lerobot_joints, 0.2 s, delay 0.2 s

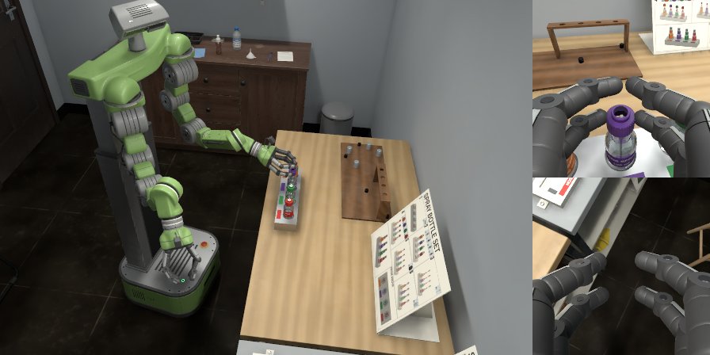R joints 44 7 65 62 38 -123 138, 487 -613 200, 36 -45 -82, -78 -63 1, 25, tips 18 -20 147, 18 20 147, -18 21 147, -18 -21 146. L joints -25 -24 56 83 -17 -56 135, 632 47 152, 96 -1 -29, -1 -100 -1, 2, tips 18 11 143, 18 -7 142, -18 -20 146, -18 20 146. Torso joints 668. Base. Camera 950 -1288 1254, -23 73 -65, 95 32 2
{"right_j1.pos": 43.7, "right_j2.pos": 7.1, "right_j3.pos": 65.4, "right_j4.pos": 61.7, "right_j5.pos": 38.1, "right_j6.pos": -123.1, "right_j7.pos": 137.8, "right_grip.pos": 20, "right_thumb_x.pos": 18.4, "right_thumb_y.pos": -20.4, "right_thumb_z.pos": 147.0, "right_index_x.pos": 18.4, "right_index_y.pos": 20.4, "right_index_z.pos": 146.7, "right_middle_x.pos": -18.4, "right_middle_y.pos": 20.7, "right_middle_z.pos": 146.6, "right_ring_x.pos": -18.4, "right_ring_y.pos": -20.5, "right_ring_z.pos": 146.5, "left_j1.pos": -25.3, "left_j2.pos": -24.1, "left_j3.pos": 56.4, "left_j4.pos": 82.9, "left_j5.pos": -17.2, "left_j6.pos": -56.5, "left_j7.pos": 134.6, "left_grip.pos": 1, "left_thumb_x.pos": 18.4, "left_thumb_y.pos": 10.8, "left_thumb_z.pos": 143.0, "left_index_x.pos": 18.4, "left_index_y.pos": -6.8, "left_index_z.pos": 141.7, "left_middle_x.pos": -18.4, "left_middle_y.pos": -20.2, "left_middle_z.pos": 146.0, "left_ring_x.pos": -18.4, "left_ring_y.pos": 20.2, "left_ring_z.pos": 145.8, "t1.pos": 667.5, "forward.pos": 0.0, "left.pos": 0.0, "turn_left.pos": 0.0}

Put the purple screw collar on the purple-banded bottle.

{"right_j1.pos": 43.7, "right_j2.pos": 7.1, "right_j3.pos": 65.4, "right_j4.pos": 61.7, "right_j5.pos": 38.1, "right_j6.pos": -123.1, "right_j7.pos": 137.8, "right_grip.pos": 20, "right_thumb_x.pos": 18.4, "right_thumb_y.pos": -20.5, "right_thumb_z.pos": 147.0, "right_index_x.pos": 18.4, "right_index_y.pos": 20.5, "right_index_z.pos": 146.7, "right_middle_x.pos": -18.4, "right_middle_y.pos": 20.5, "right_middle_z.pos": 146.8, "right_ring_x.pos": -18.4, "right_ring_y.pos": -20.8, "right_ring_z.pos": 146.8, "left_j1.pos": -25.5, "left_j2.pos": -24.1, "left_j3.pos": 55.2, "left_j4.pos": 82.7, "left_j5.pos": -18.6, "left_j6.pos": -55.0, "left_j7.pos": 135.5, "left_grip.pos": 3, "left_thumb_x.pos": 18.4, "left_thumb_y.pos": 13.8, "left_thumb_z.pos": 143.5, "left_index_x.pos": 18.4, "left_index_y.pos": -9.3, "left_index_z.pos": 142.7, "left_middle_x.pos": -18.4, "left_middle_y.pos": -8.8, "left_middle_z.pos": 142.1, "left_ring_x.pos": -18.4, "left_ring_y.pos": 9.4, "left_ring_z.pos": 142.0, "t1.pos": 667.5, "forward.pos": -0.1, "left.pos": 0.2, "turn_left.pos": 0.0}
